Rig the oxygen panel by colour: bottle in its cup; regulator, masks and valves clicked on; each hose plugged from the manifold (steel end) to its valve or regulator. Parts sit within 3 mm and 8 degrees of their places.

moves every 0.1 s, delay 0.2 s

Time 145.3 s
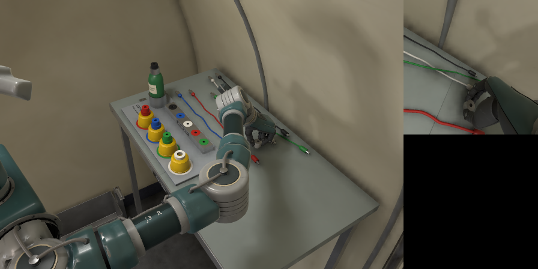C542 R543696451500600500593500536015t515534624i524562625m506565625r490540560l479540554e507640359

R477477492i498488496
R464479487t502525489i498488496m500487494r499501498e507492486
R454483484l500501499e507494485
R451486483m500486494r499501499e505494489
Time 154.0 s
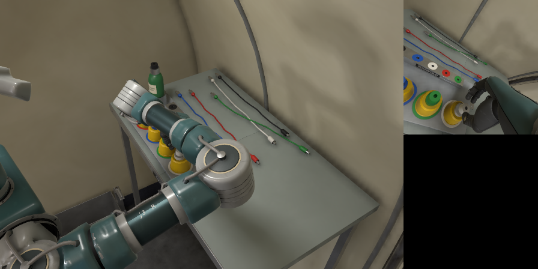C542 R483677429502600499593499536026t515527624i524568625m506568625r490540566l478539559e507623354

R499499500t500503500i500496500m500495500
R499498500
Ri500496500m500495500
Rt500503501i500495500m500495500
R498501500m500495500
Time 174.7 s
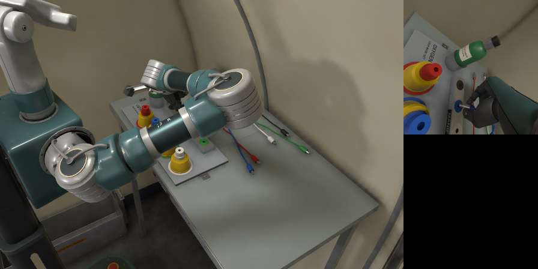C542 R482684481535593499498502600002t517535624i516558625m506545563r490542557l479538554e514611394

R501504502
R501503501
R500502501
hold
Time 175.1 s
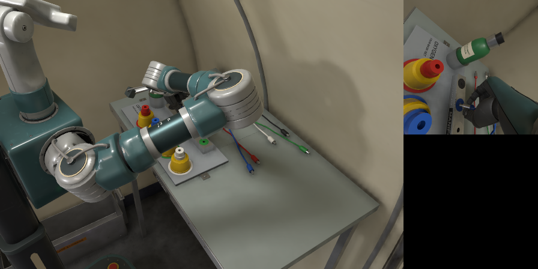C542 R483686481536593498498503600002t517535624i516558625m506545563r490542557l479538554e514612395

R499500500
hold
hold
hold
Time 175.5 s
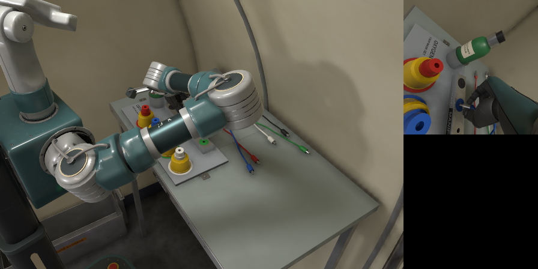C542 R483686481536593498498503600002t517535624i516558625m506545563r490542557l479538554e514612395

hold
hold
R496500500501500492500
R493501500501500484500
R490501500501500479500
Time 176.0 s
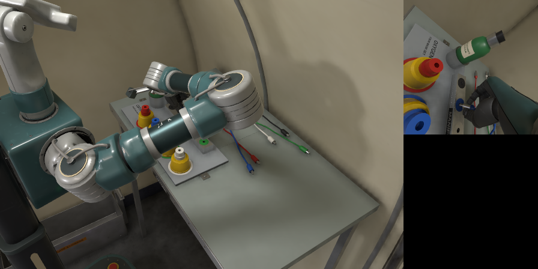C542 R483686481536593498498503600002t517535624i516558625m506545563r490542557l479538554e514612395

R490502500501500478500
R491503500502500479500
R493503500502500480500
R495502499501500487500
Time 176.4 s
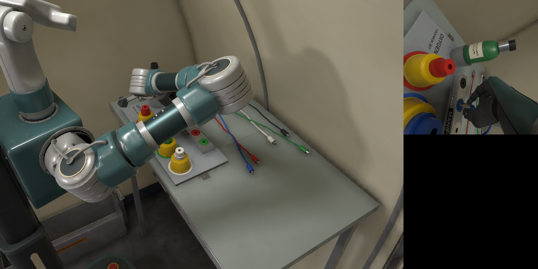C542 R482686481558581499499503600002t516535624i516558625m506545563r490542557l479538554e509609406

hold
hold
hold
hold
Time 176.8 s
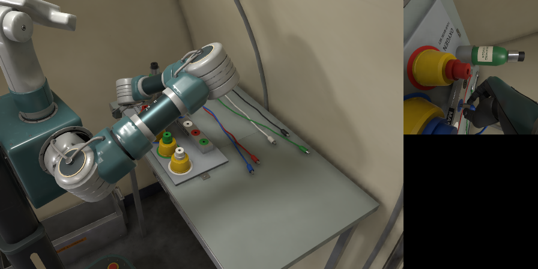C542 R480686481572569500499501600002t516535624i516558625m506545563r490542557l479538554e503608415

R498502500
R498503500
R499505500
R499506500
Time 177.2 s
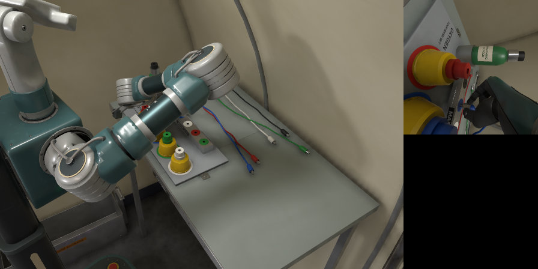C542 R481686481572569500499501600002t516535624i516558625m506545563r490542557l479538554e503608415

R499507499
R499507499
R499507499
R500506499
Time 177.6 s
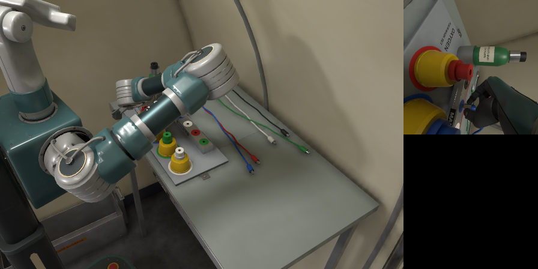C542 R480687481573569500499501600001t514535624i516558625m506545563r490542557l479538554e503609416

R500502499
R500499499
R500497499
R500496499
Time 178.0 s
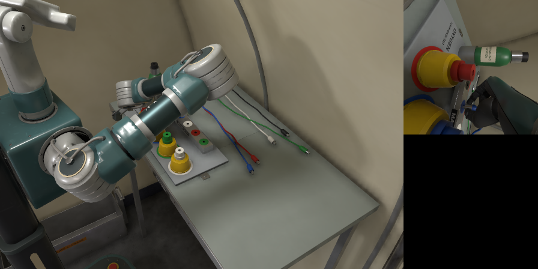C542 R480688481573569500499501600001t513536624i516558625m506545563r490542557l479538554e503609416

hold
hold
hold
Rt502510497i502491497
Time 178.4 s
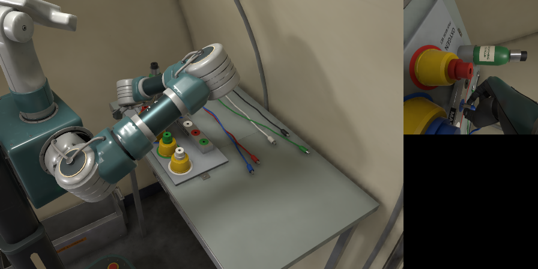C542 R481687481572569500499502600001t516535624i516558625m506545563r490542557l479538554e503608415

R498500500t500503499i500497499
Rt500499500i500501500
R499499500500500501500t500499500
R500496500500500506500t500498500i500502500
R501494500500500512500t500498500i499502500
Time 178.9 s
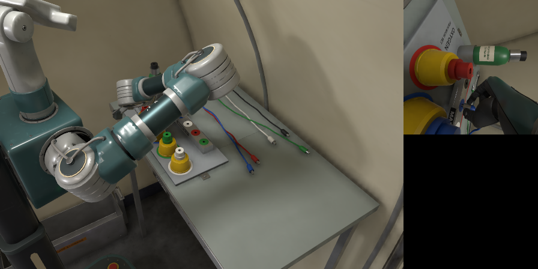C542 R481687481572569500499502600003t516534624i516559625m506545563r490542557l479538554e503608415

R502492500500500515500t500497500i500503500
R502493500499500516500t500497500i500502500m500500502r500499502l500500501
R502493500499500516500i500502500m500499505l500501503
R501493500499500517500i499502500m500497506r500499506l500500503
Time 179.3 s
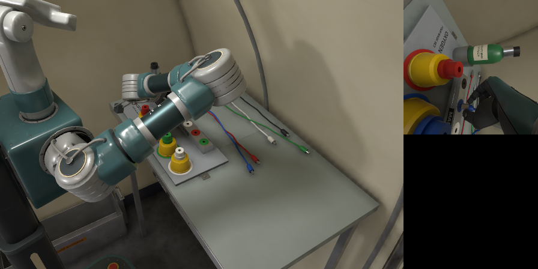C542 R481686481562578500499501600007t516532624i515561625m506545563r490542557l479538554e507608408

R502493500500500517500t499499500m500499507r500499504
R502493500500500517500l500500501
R502494500500501516500m500501504r500500502l500501501
R501495500500501515500
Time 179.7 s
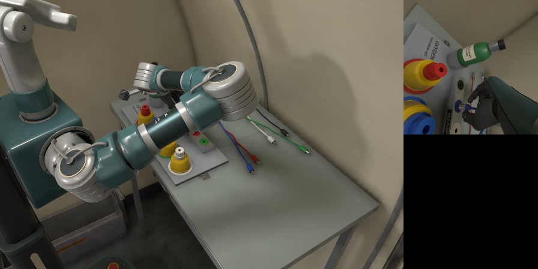C542 R481683481542591500498501600009t516530624i515564625m506543569r491540562l479538557e513610398

R501498500499500515500m500500502r500500502
R502499500499500515500m500500502r499500502l500501501
R501500500500500511500
Rr500500502
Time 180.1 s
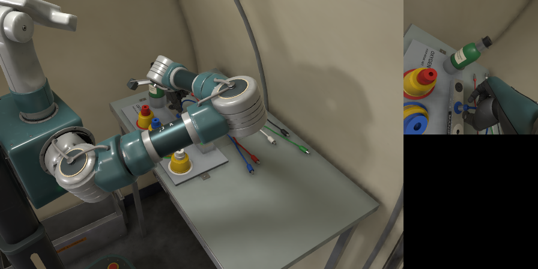C542 R481682481522598500499501600010t515529624i515565625m506543572r491540564l479539558e516613390

Rr500500501
hold
hold
R500499499t500505500i500496500
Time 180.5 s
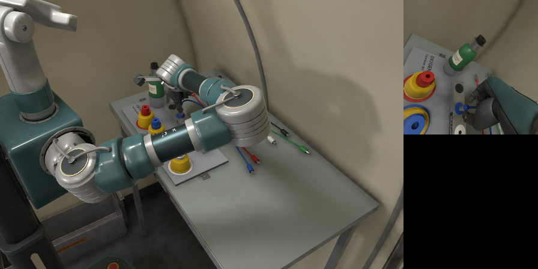C542 R482682481512599500499500600010t515529624i515565625m507543574r490540566l478539559e518616387

R502499499
hold
Rt500504500i500496500
Rt500504500i500496500
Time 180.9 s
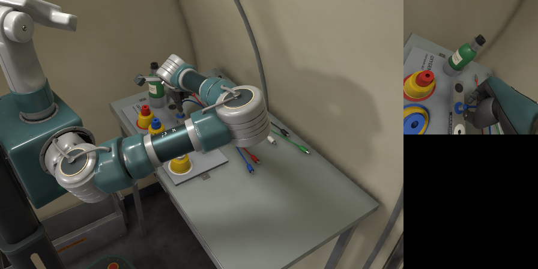C542 R482682481512599500499500600004t515533624i515561625m507543574r490540566l478539559e518616386

R498501500t500504500i500496500
R498502501t500504500i500496500
R497502501t500504500
R496504501t500502499
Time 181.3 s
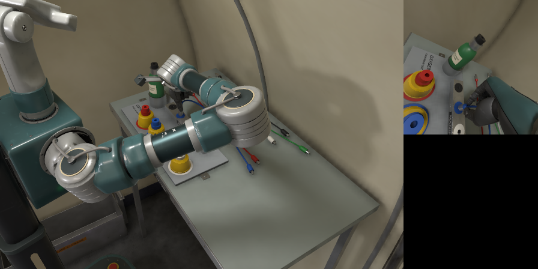C542 R482682481512599500499500600000t515537624i516558625m507543574r490540566l478539559e518616386

R496507501t501508497i501492497m500500499r500500499l501500499
Rt501508497i501491497m500500497r500500497l501500498
R498506500
Rm500500497r500500497l500500498
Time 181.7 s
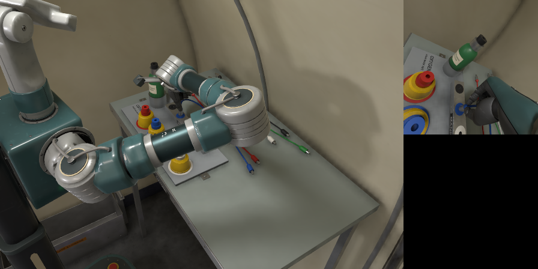C542 R482682481512599501499500600000t514539624i516557626m507543573r490540565l479539559e518616387

Rm500500498r500501498l500501498
hold
R499505497
R498504495
R498506495
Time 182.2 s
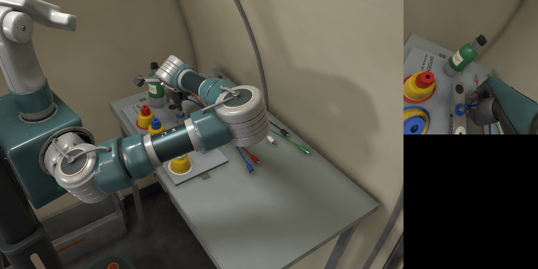C542 R482683481512599501499500600000t514539624i516557626m507544570r490541562l479540556e518616387

R498510496
R499513498
R499515498
R500517498
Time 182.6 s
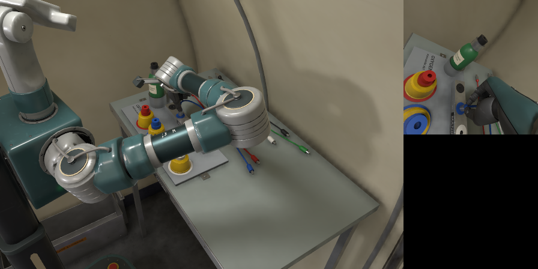C542 R481683480512599501499499600000t514539624i516557626m507544570r490541562l479540556e518617386

R500520498
R500519498
R500517498
R500514498
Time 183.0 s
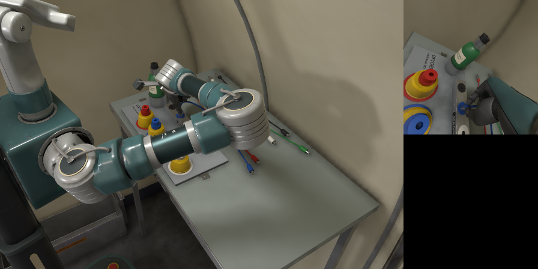C542 R481684481512599502499498600000t513538624i516557626m507544570r490541562l479540556e518618387

R501507498e499498500
R501502499
R500498499
R500496499
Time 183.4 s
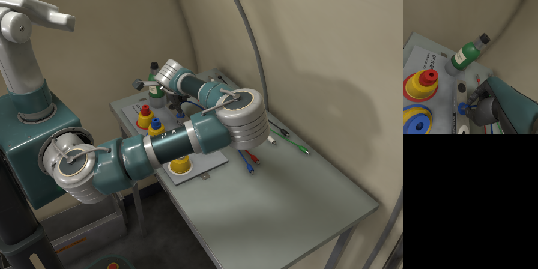C542 R481684481512599501499499600000t513539624i516557626m507544570r490541562l479540556e518617387

hold
Rm500500499r500500499
R499498499
hold
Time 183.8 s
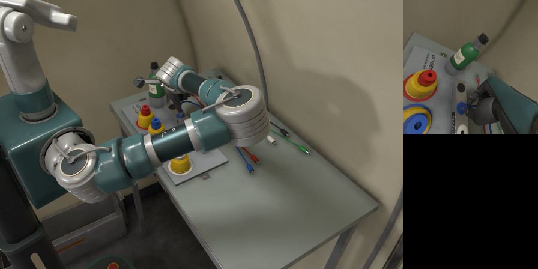C542 R481683481512599500499500600000t514539624i516557626m507543570r490541562l479540556e518616387

hold
R499499500t501502499i501496498m500500501r500500501l500499501
Rt501493500i500504499m500500502r500500502l500500502
Rt500488501i499509500m500499504r500499503l500500502
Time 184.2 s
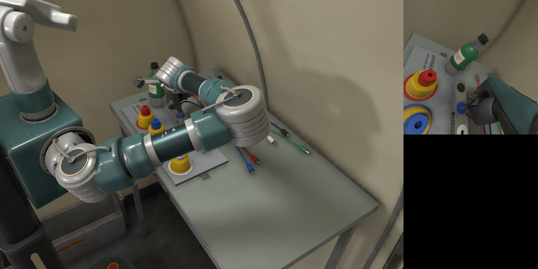C542 R481683480512599500499500600000t515540624i516557626m507544569r490541561l479540556e518616387

R499497500t500487501i499511500r500499503l500500502
R498488500t500492501i499508501m500500502r500500502
R496476501t500497500m500501502r500500502
R495462502l500500501
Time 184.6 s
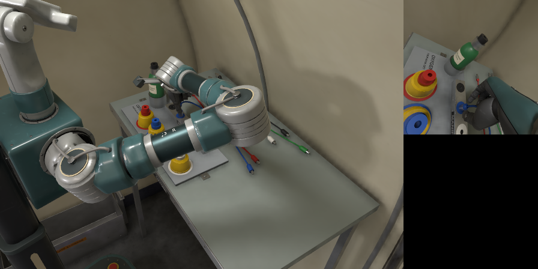C542 R482683480512599500499500600011t515528625i515565625m507543573r490540564l478540558e518616387

R494456504500501500500i500499500r500500501
R493469510502505504500
R491489516504510508500l501499501
R491505519506514511500e499505513
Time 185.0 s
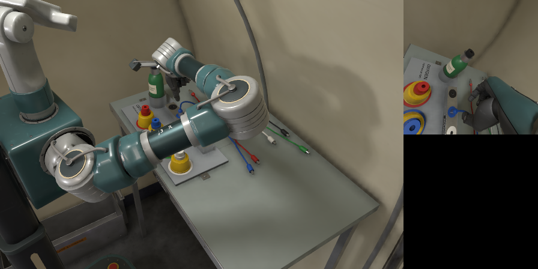C542 R480668481511599500500500600014t515527624i515567626m507544574r490540566l478540559e516610385

R492508520507515512500e500507512
R493510519507514512500
R495511519507514512500
R497511519507514512500
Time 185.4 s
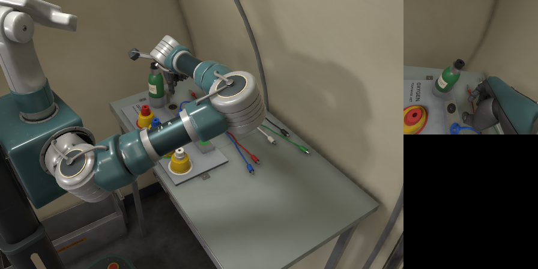C542 R477669489497600508519493598013t515527624i515567626m507544574r490540566l479539560e515610390

R499511519507515512500
R501512519506515511500
R503512518506515511500
R505512518507514512500
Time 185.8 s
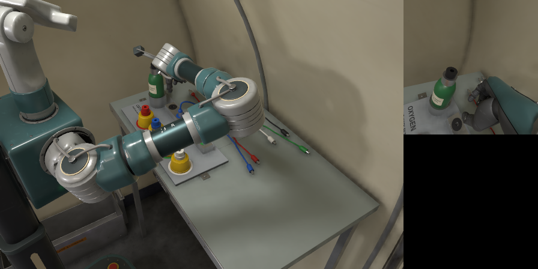C542 R476673498484597519540489591013t515527624i515567626m507544574r490540566l479539560e516616394

R508512517507514512500
R510512516507515512500
R511511516507515511500
R512511515507514511500
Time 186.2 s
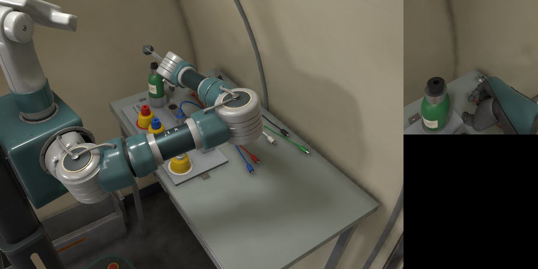C542 R479678505473591532559489580013t515527624i515567626m507544574r490540566l479539560e517625397

R514511513507514511500e502520501
R516511511507515512500e502520499
R516510510507515511500e501524501
R515512510506513510500e501524501
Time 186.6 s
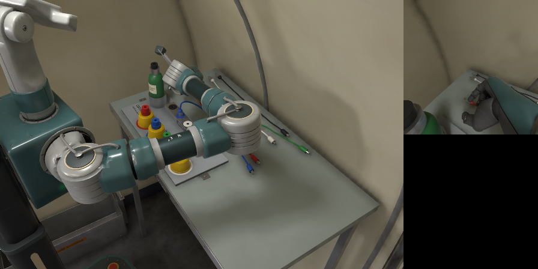C542 R484683511468583546575493566013t515527624i515567626m507544574r490540566l479539560e518634399

R512513510505511509500e499522502
R508517511503507506500
R505516511
R502512507
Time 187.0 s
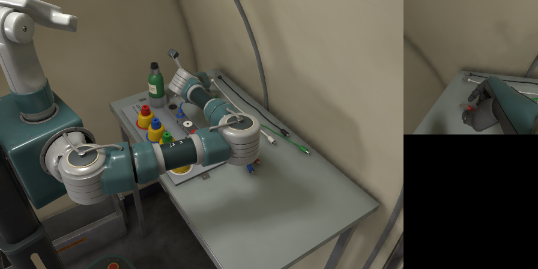C542 R491688515466574558586500551013t515527624i515567626m507544574r490540566l479539560e518643399

hold
hold
R498499500
hold
R498504503
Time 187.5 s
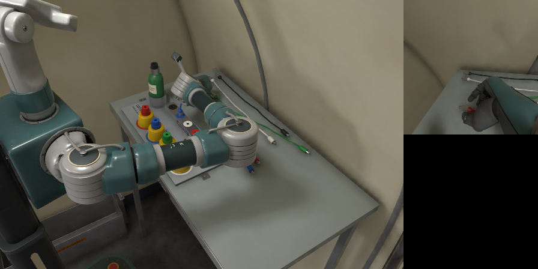C542 R492692518466573559586500550013t515527624i515567626m507544574r490540566l479539560e518647401

R498511508500501500500
R498517510
R499517509500501500500
R499513504
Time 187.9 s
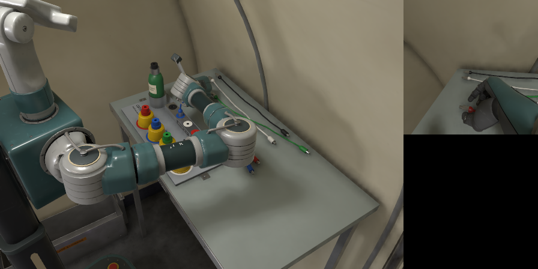C542 R492695520466573559587500550013t515527624i515567626m507544574r490540566l479539560e517648402

R499507501
hold
hold
R498502500t500503500i500496500
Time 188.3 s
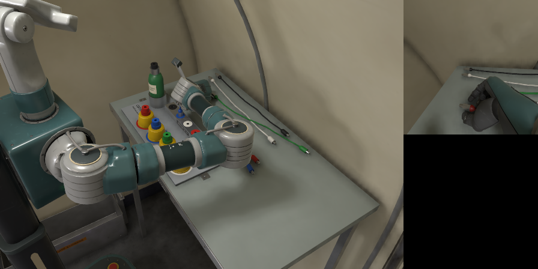C542 R492699521467573559587500549013t515527624i515567626m507544574r490540566l479539560e516652404

R499503501t500505500i500494500
R499504501i500494500
Rt499505500i500493500
Rt499505500i501493500
Ri501492499
